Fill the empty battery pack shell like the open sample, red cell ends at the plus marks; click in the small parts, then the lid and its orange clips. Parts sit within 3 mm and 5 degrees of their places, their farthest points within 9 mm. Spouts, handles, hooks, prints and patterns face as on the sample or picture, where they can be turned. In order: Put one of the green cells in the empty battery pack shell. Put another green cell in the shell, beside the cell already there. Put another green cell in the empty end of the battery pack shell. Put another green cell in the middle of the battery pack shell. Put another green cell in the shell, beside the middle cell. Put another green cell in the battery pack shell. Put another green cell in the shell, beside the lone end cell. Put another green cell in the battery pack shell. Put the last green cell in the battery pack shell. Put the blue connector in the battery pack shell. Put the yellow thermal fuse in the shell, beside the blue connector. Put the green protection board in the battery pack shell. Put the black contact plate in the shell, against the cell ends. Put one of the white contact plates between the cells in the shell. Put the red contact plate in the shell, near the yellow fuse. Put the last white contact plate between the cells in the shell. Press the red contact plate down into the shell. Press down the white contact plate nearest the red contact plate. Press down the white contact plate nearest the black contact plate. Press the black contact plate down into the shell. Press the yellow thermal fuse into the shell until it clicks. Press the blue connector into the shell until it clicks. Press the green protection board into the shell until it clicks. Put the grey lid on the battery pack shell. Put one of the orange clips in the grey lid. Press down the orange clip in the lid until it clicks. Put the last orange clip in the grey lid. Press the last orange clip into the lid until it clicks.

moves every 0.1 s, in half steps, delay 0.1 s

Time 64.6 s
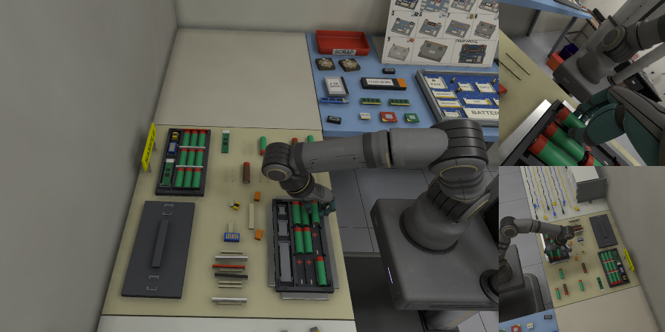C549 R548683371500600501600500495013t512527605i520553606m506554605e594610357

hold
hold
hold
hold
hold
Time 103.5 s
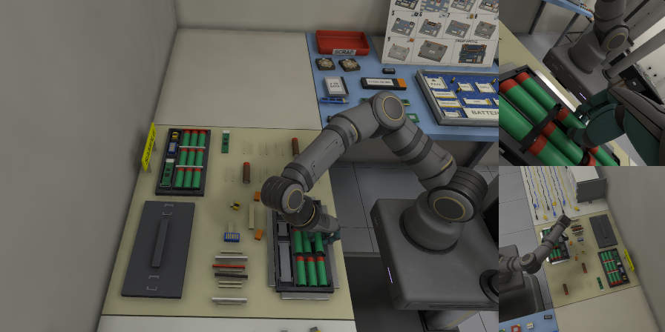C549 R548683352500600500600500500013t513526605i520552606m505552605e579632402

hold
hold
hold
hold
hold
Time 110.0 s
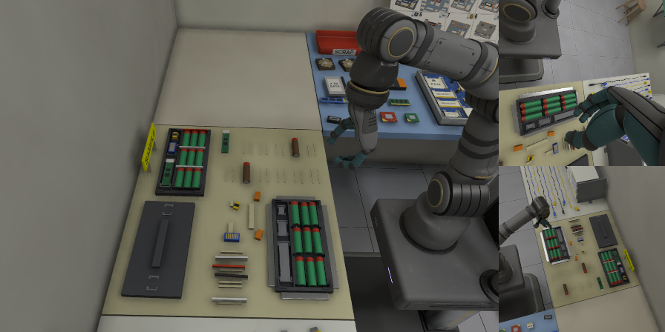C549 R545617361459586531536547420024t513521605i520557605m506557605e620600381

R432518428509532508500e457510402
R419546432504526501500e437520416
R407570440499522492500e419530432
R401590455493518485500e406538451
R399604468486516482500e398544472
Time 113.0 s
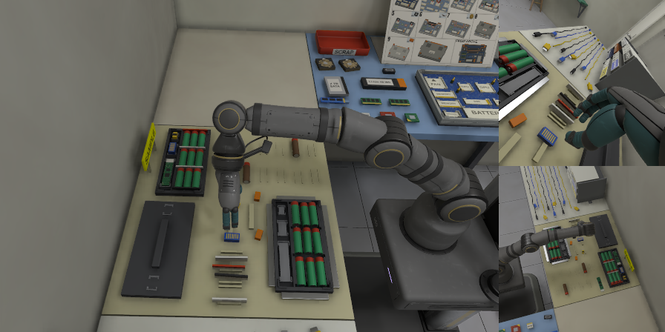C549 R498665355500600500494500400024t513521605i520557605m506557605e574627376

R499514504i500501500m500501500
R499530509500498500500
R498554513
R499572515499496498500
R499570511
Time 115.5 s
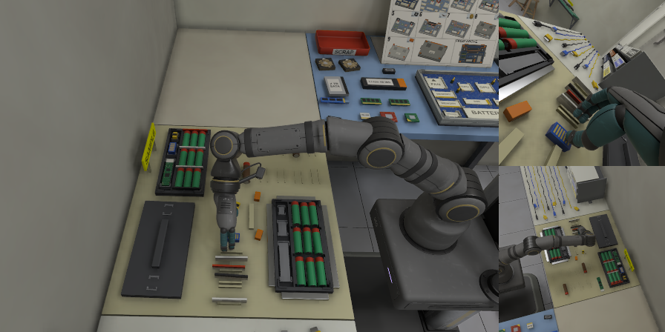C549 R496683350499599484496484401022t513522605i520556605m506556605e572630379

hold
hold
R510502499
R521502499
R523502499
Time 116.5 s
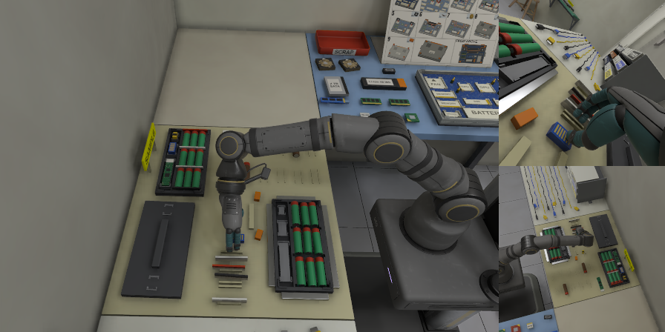C549 R499683350499599484496484401022t513522605i520556605m506556605e574627379

R507484534523500499500
R507486534525500498500
R504490526518500498500
R502494514
hold
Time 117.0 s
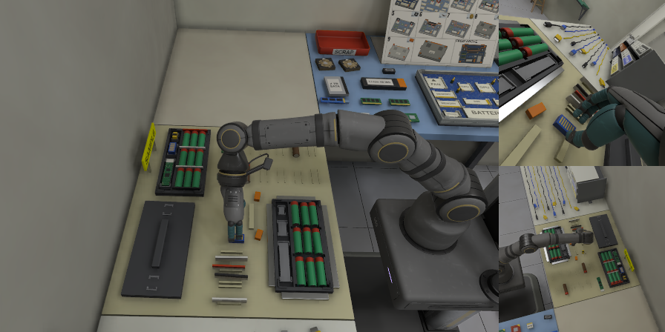C549 R500680356500600498496498400022t513522605i520556605m506556605e576625378

hold
hold
hold
hold
hold
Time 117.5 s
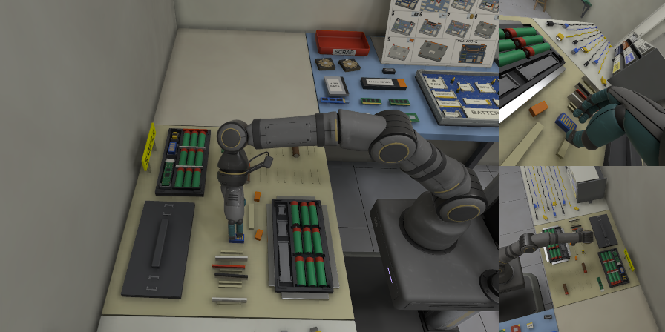C549 R500680357500600500496500400022t513522605i520556605m506556605e576624377

hold
hold
R503512491500498500500t500496500i500504500m500504500
R505526482
R505538482
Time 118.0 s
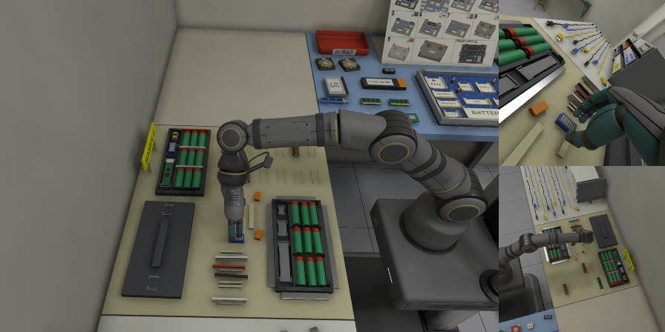C549 R500680357500600500496500400023t513521605i520557605m506557605e576624377

R503538489
R501528497
hold
hold
hold
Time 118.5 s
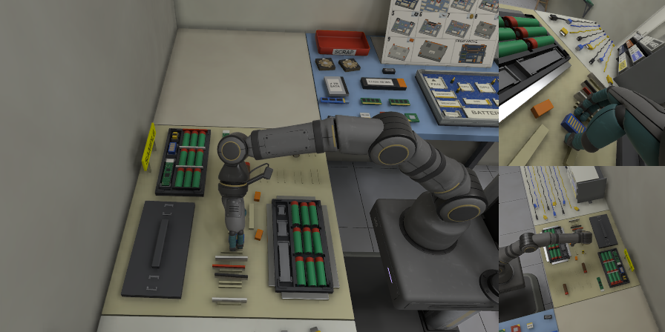C549 R501686354500600500497500400029t512518605i520560605m506560605e575625377

hold
hold
hold
R501498502
hold
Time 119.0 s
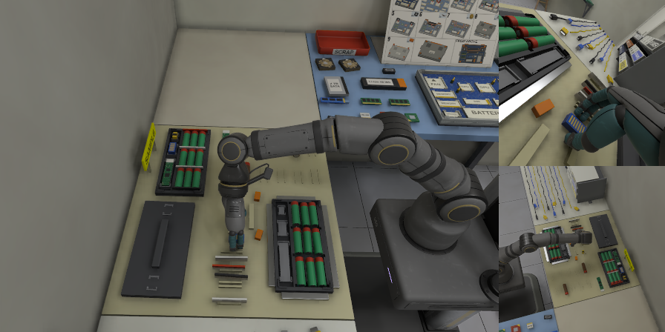C549 R501687354500600500496500400030t512518605i520560605m506560605e575625377

hold
hold
hold
hold
hold
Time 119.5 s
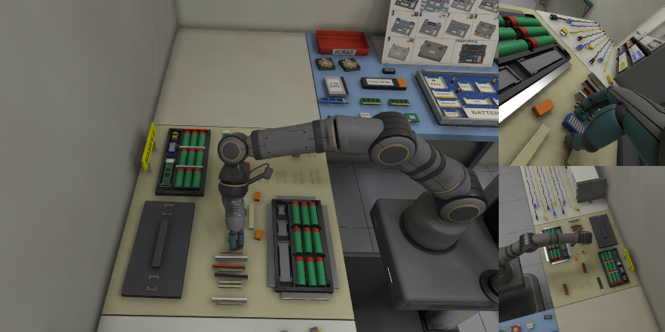C549 R501686354500600500496500400030t512518605i520560605m506560605e575625377

Rt500502500i500499500m500499500
Rt500506500i500494500m500494500
hold
Rt500505500i500494500m500494500
Rt500505500i500494500m500494500
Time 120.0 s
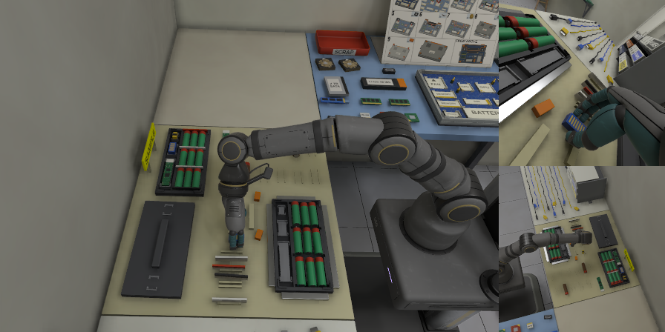C549 R501686354500600500496500400021t513522605i520556606m506556606e575625377

Rt500505500i500494500m500494500
Rt500501500i500497500m500498500
R501500502t501505498i499498499m499498498
Rt501510497i499497498m499497498
Rt501511496i499496498m499496497
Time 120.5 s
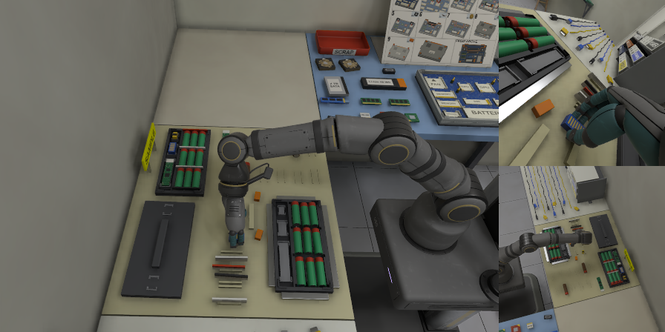C549 R501686354500600500496500400015t513524605i521552606m506552606e575625377

Rt501511497i499495498m500495498
R500490500
R500474500t501510498
R505452503500506500500
R514430504500520500500
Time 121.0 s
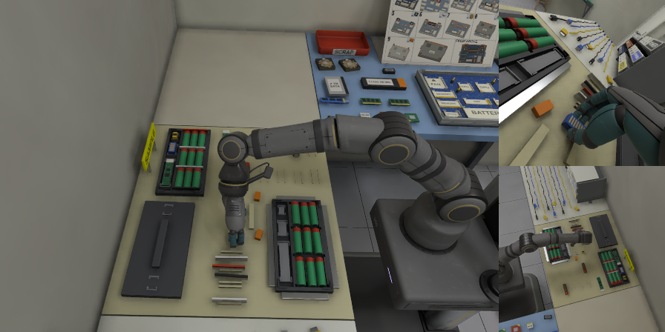C549 R501685354500600500496500400014t513526604i520552605m506552605e576624377

R528434508500544500500
R544454513500570500500
R557478515500590500500
R565492519500600500500
R567498518500604500500
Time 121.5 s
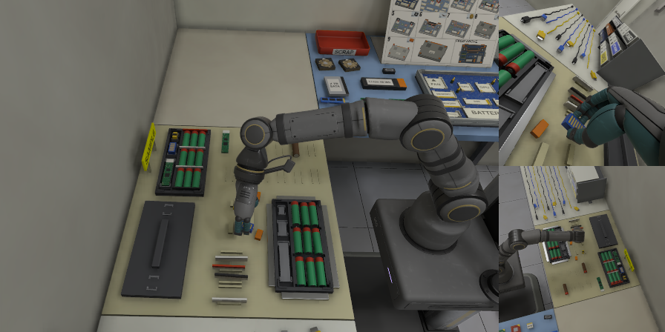C549 R508675356500600500457500410014t513526605i520552605m506552605e595607375

R567502518500604500500
R565502519500602500500
R565502519500602500500
R560502516500596500500
R555506514498588501500
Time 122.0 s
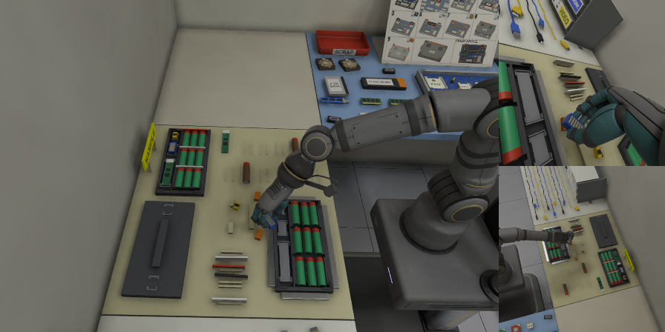C549 R520675360500600501411500455014t513526605i520552605m506552605e615600373

R539514510499570503500
R524526509498544501500
R510528505500522500500
hold
hold
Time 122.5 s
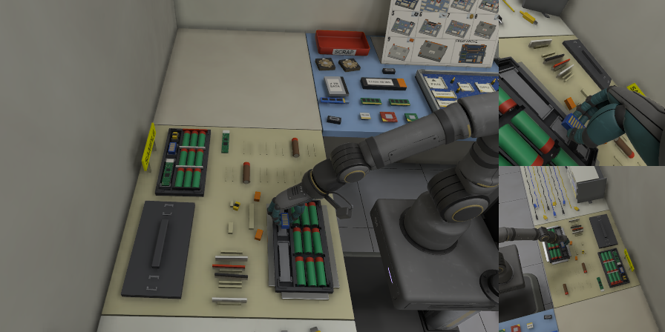C549 R529678361499600500400499498014t513526605i520552605m506552605e626599372

hold
Rt500510497i499495499
R498500501
hold
hold
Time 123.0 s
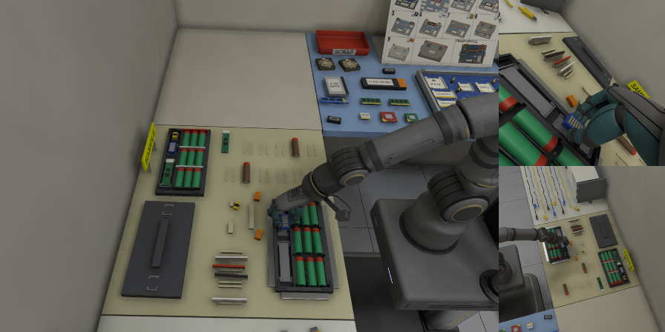C549 R529679361500600500400500499014t512526605i520552605m506552605e625599372

hold
hold
hold
R496510499499500496500
R493518498498502494500
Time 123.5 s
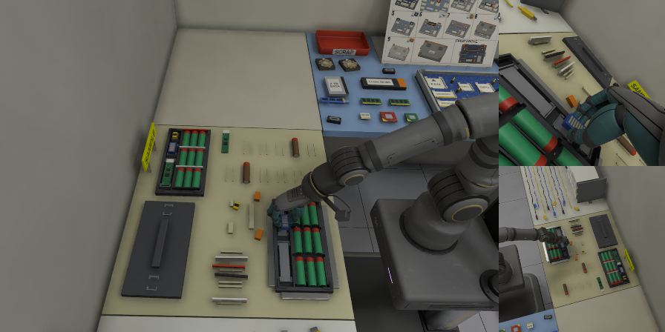C549 R529680361500600500400500499014t512526605i520552606m506552605e625599372

R493524498498502494500
R496522499
R498514501499500498500
hold
hold
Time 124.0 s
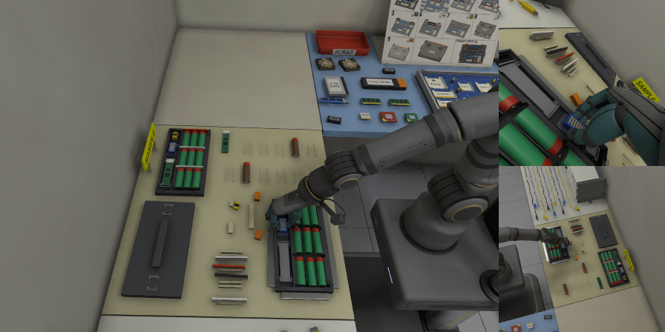C549 R528683361503600499400503500014t512526605i520552606m506552605e621599372

hold
hold
hold
hold
hold
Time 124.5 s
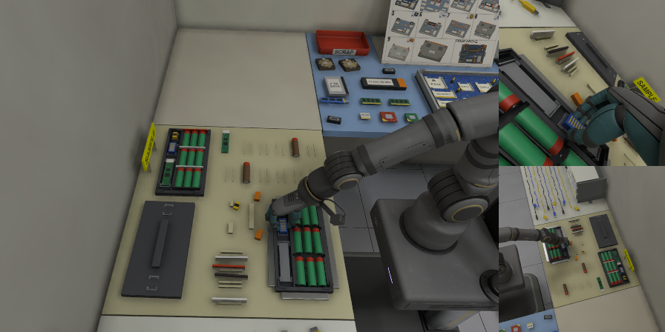C549 R528684361503600499400503500014t512526605i520552606m506552605e621599372

Rt500508498i500496499m500496499
Rt500503499i500498499m500499499
Rt500499500i500501500m500501500
Rt500499500m500501500
Rt500499500i500502500m500502500
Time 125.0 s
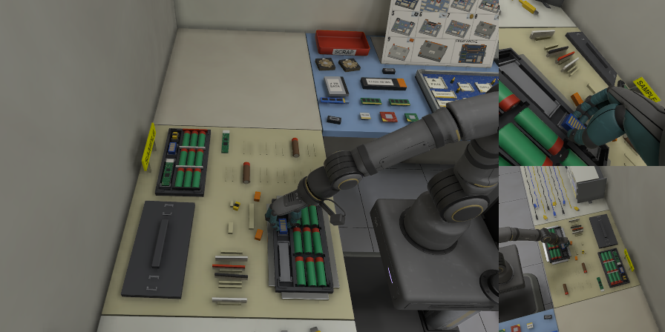C549 R528684361503600499400503500016t512524605i520552605m506553605e621599372

Rt500498500i500503500m500503500
Rt500496500i500506500m500505500
Ri500504500
Rt501498500
hold
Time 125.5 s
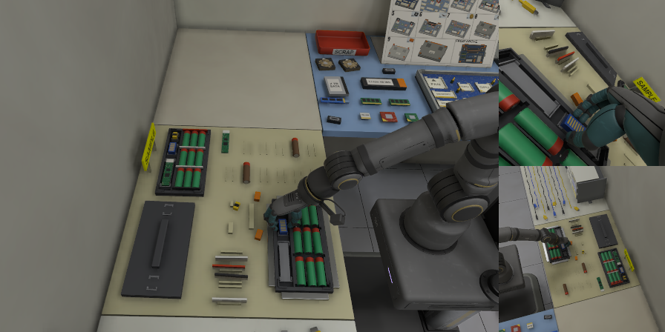C549 R528684361503600499400503500024t512521605i520558605m506558605e621599372

hold
R500486500
R497470503
R477454514500508500500
R451450531500520500500
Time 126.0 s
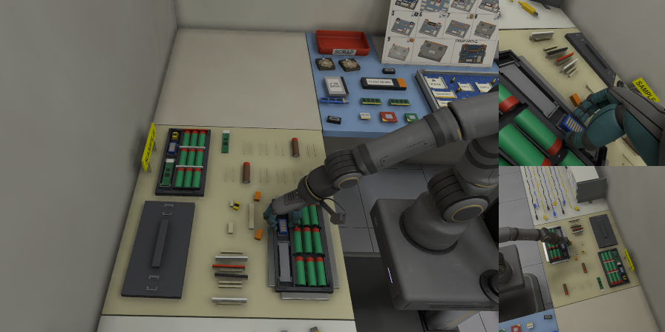C549 R528682361503600499400503500025t513520605i520558605m506559605e622599372

R416460553501534502500
R392478569501542504500
R385498573501544504500
R394514568501542504500
R425528548501530504500
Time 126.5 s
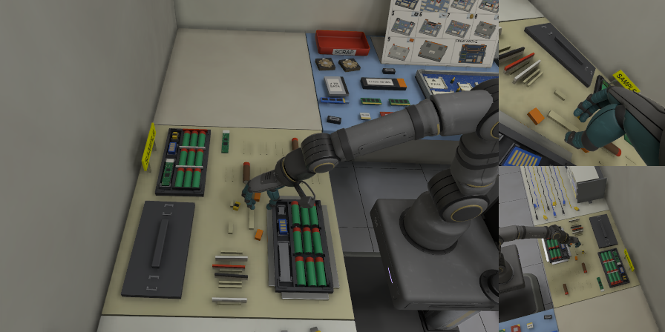C549 R512675371502600499402502521025t513520605i520558605m506559605e611601372

R459536528
R483530512
hold
hold
hold
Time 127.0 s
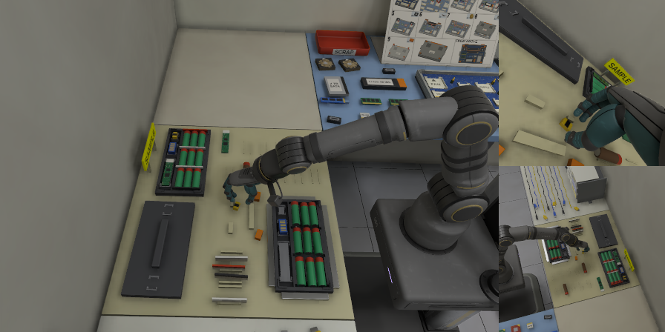C549 R502680377500600499406500533025t513520605i520558605m506559605e601604372

hold
hold
hold
hold
hold
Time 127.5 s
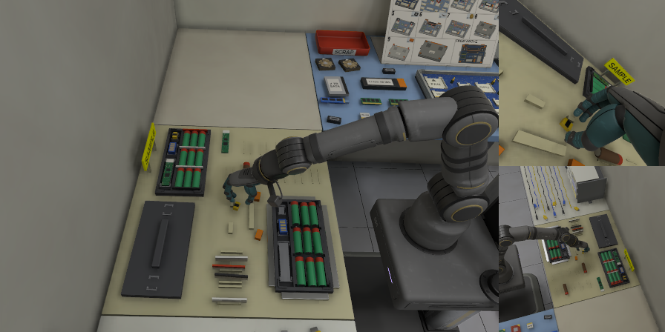C549 R502681377500600500406500533025t513520605i520558605m506559605e601604372

hold
R489502506504500507500t500502500i500499500m500498500
R480506509508500516500
R471510514509498522500
R469514514508496525500
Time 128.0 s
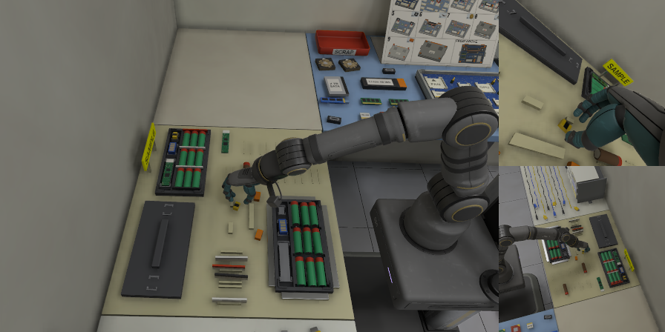C549 R501681378497600501406496533023t513521605i520557605m506557605e600605371

R477518512506496519500
R487518506
R496514501
hold
hold
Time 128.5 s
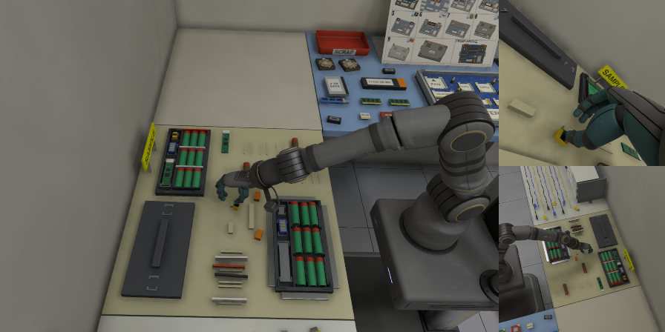C549 R496684380485599505406484531022t513522605i520557605m506557605e598606369

hold
Rt500499500
Rt499498500
R496502495
R492502484
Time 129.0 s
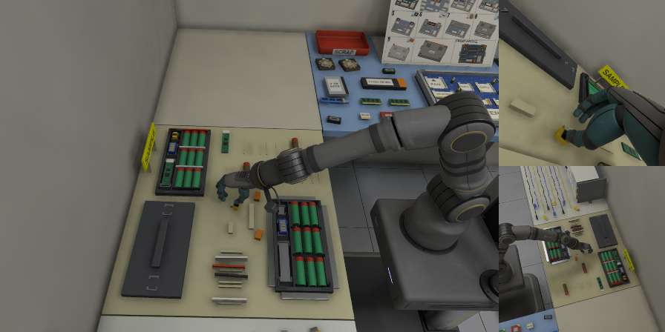C549 R497684379485599505406484531021t513523604i520557605m506557605e599606368

R489502474
R489502468
R491502473t501498501
hold
R496498493
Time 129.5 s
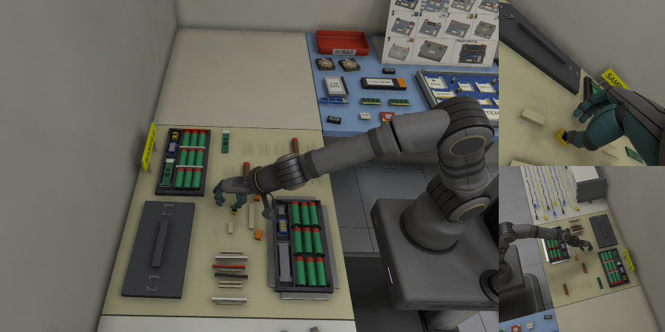C549 R495684375485599505406484531022t512523604i520557605m506557605e597606367

R497492499t501498500
R506486498498502494500t501498500
R517482494496502487500
R528484489493500479500t500501500
R531484486492500475500
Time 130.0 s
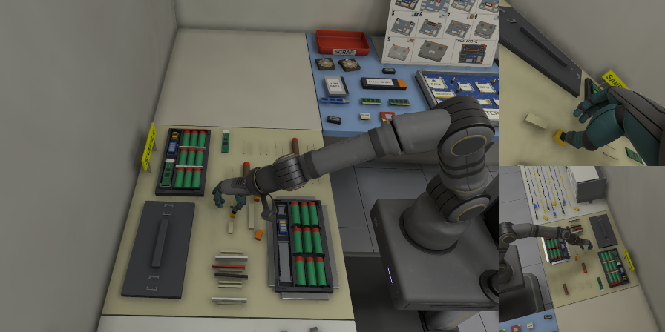C549 R496682374488599505406487532024t513521605i520557605m506557605e598606367

R527488487493498479500
hold
hold
hold
hold
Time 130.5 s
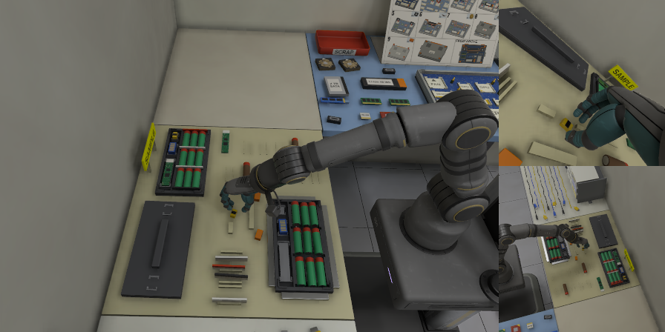C549 R501680371499600501405499532022t513522605i520557605m506557605e600605370

hold
hold
hold
hold
hold
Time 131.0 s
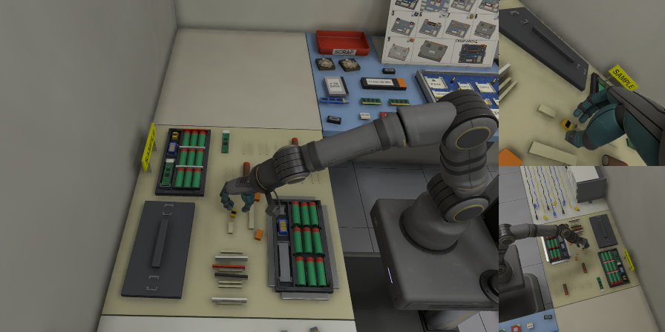C549 R501680371500600501405499532022t513522605i520557605m506557605e600605370

R492514502497502499500t500499500i500501500m500501500
R484528503
R484538503
R490538503
R497526503
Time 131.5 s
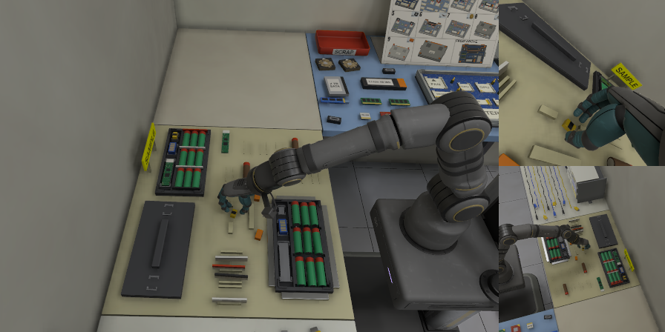C549 R499684371500600500405500532024t513521605i520558605m506557605e597607370

hold
hold
hold
R500500500
hold
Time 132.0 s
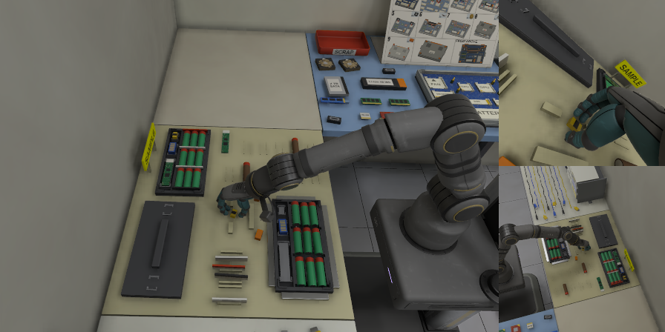C549 R499687372500600500405500532024t513521605i520558605m506558605e595607369

hold
hold
hold
hold
hold
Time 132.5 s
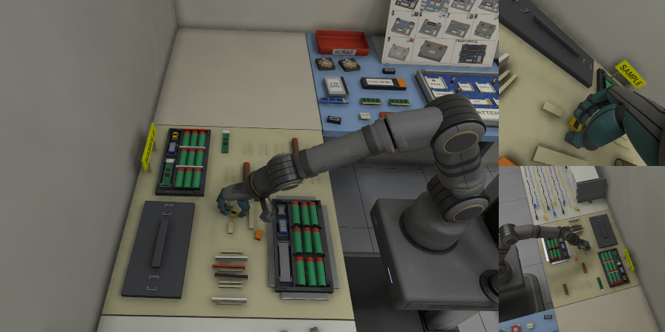C549 R499687372500600500405500532024t513521605i520558605m506558605e595607369

Rt500504500i500497500m500497500
Rt500506500i500494500m500495500
Rm500495500
Rt500506500i500494500m500494500
Rt500505500i500494500m500494500
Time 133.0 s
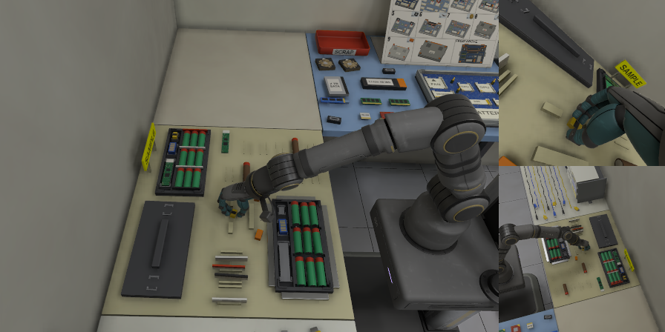C549 R499687372500600500405500532015t513525605i520553606m506553605e595607369

Rt500505500i500494500m500494500
Rt500502499i500497499m500499499
Rt500506498i499498499m499498499
Rt501511496i499497498m499496497
Rm499496498
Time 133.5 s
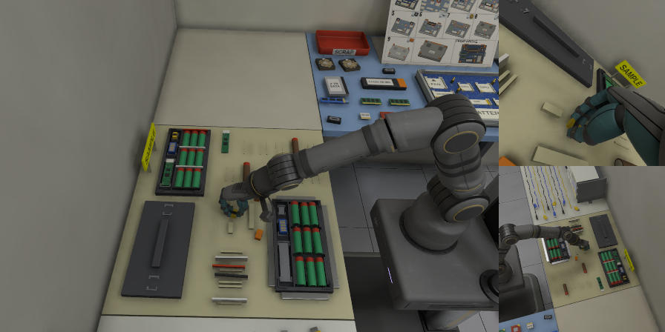C549 R499687372500600500405500532009t513527605i521549606m506550606e595607369

R500498500i499495498m500495498
R500482500
R503464501t501508498
R520438504500494500500
R544424507500486500500
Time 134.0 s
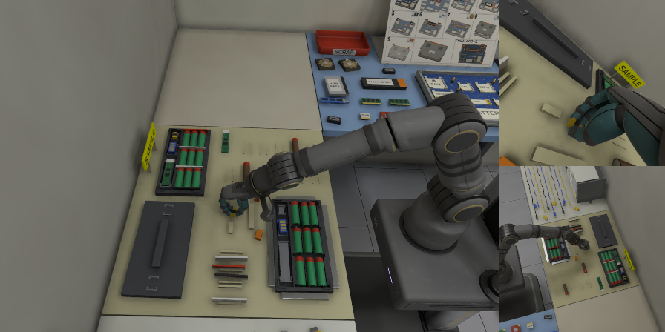C549 R499685371500600500405500532008t513529604i520549605m506549605e596607369

R587438509500472500500
R623464510500460500500
R638490511500454500500
R632506511499458498500
R594522509499470498500
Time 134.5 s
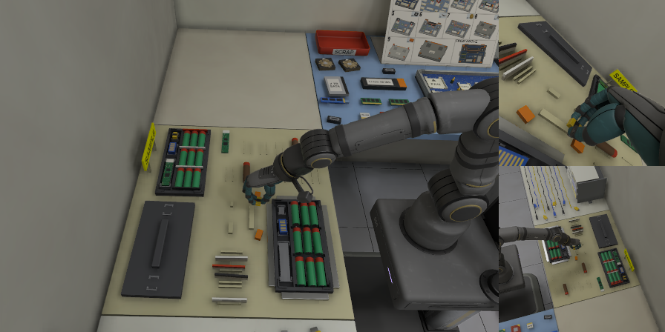C549 R516675373500600500401500513008t513528605i520549605m506549605e616600373

R552532506499482498500
R520528502
R506518500
hold
hold
